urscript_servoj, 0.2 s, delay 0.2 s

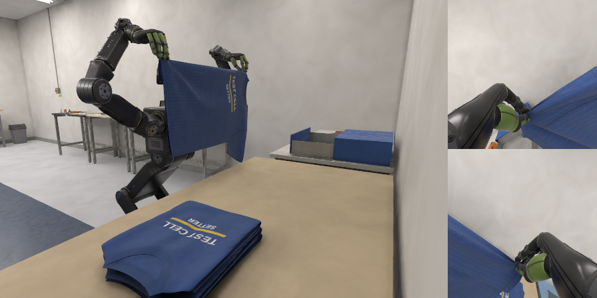R joints 152 62 -62 105 94 -114 44, 267 -304 1340, 50 0 -87, 87 0 50, 0, tips 15 37 124, 22 52 126, 4 52 126, -13 47 121, -27 49 109. L joints 157 64 -67 105 -85 112 -138, 264 314 1341, 51 1 -86, -86 0 -51, 0, tips 16 -37 125, 22 -52 126, 7 -52 126, -13 -47 122, -28 -49 109. Torso joints 310. Base. Camera 984 -1020 1202, -53 82 -21, 84 54 0
servoj([2.6559, 1.0761, -1.0778, 1.8353, 1.6430, -1.9850, 0.7639]) # right
rq_move(255) # right
set_thumb([0.015, 0.037, 0.124]) # right
set_index([0.022, 0.052, 0.126]) # right
set_middle([0.004, 0.052, 0.126]) # right
set_ring([-0.013, 0.047, 0.121]) # right
set_little([-0.027, 0.049, 0.109]) # right
servoj([2.7404, 1.1093, -1.1756, 1.8288, -1.4776, 1.9531, -2.4079]) # left
rq_move(254) # left
set_thumb([0.016, -0.037, 0.125]) # left
set_index([0.022, -0.052, 0.126]) # left
set_middle([0.007, -0.052, 0.126]) # left
set_ring([-0.013, -0.047, 0.122]) # left
set_little([-0.028, -0.049, 0.109]) # left
set_torso([0.310])
set_base([0.000, 0.000, 0.0000])

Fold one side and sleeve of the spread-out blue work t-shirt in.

servoj([2.6058, 1.1648, -1.0554, 1.9760, 1.6640, -1.9339, 0.8068]) # right
set_thumb([0.019, 0.070, 0.108]) # right
set_index([0.019, 0.030, 0.116]) # right
set_middle([0.005, 0.041, 0.121]) # right
set_ring([-0.012, 0.047, 0.122]) # right
set_little([-0.028, 0.050, 0.109]) # right
servoj([2.6957, 1.1986, -1.1582, 1.9666, -1.4639, 1.9062, -2.3607]) # left
rq_move(255) # left
set_thumb([0.020, -0.074, 0.107]) # left
set_index([0.019, -0.032, 0.117]) # left
set_middle([0.005, -0.040, 0.120]) # left
set_ring([-0.012, -0.047, 0.122]) # left
set_base([0.000, 0.000, -0.0003])
